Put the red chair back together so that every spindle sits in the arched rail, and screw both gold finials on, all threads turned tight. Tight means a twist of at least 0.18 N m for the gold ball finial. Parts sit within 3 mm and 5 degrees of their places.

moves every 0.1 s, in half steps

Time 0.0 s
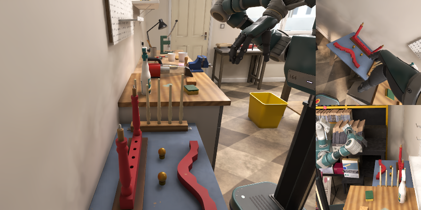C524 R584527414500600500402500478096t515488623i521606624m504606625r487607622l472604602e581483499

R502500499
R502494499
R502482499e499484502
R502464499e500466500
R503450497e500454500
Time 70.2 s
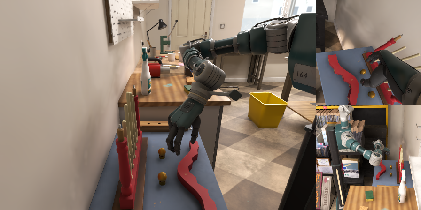C524 R524585370498600500423498436061t515509624i524584625m506585625r490541566l479539560e541530469

R540598508502504498500
R531598505e518548499
R521596503502502498500e515542495
R511582502e514534496
R506562501e512528496
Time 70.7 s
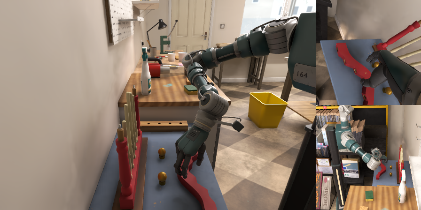C524 R529608371500600501422501438061t515509624i524584625m506585625r490541566l479539560e546542468

R504534499e506514499
hold
hold
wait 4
R500498500
hold
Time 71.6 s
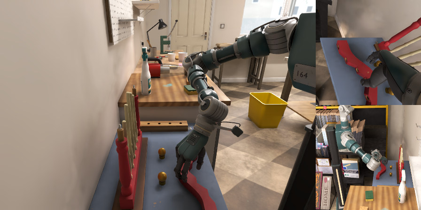C524 R529611371500600501422501438061t515509624i524584625m506585625r490541566l479539560e546544468

hold
hold
R497514496498502500500
R495530493496502501500
R497538494
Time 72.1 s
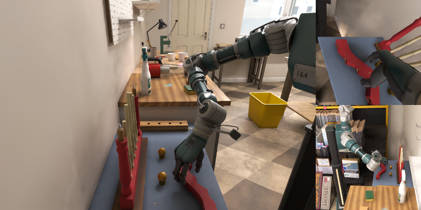C524 R528615371500600499421500439061t515509624i524584625m506585625r490541566l479539560e547545468

R499534496
R502522500
hold
hold
hold
R502498500500502500500t500505500i500495500m500495500
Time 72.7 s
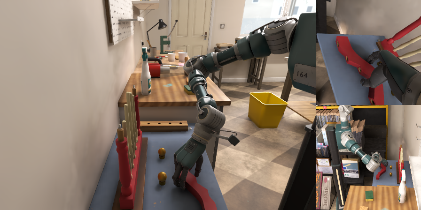C524 R528618371500600499421499439061t515509624i524584625m506585625r490541566l479539560e548548467

hold
Rt500505500i500495500m500495500
Rt500504500i500495500m500495500
R502500498t500504500i500495500m500495500
Rt500504500i500495500m500495500
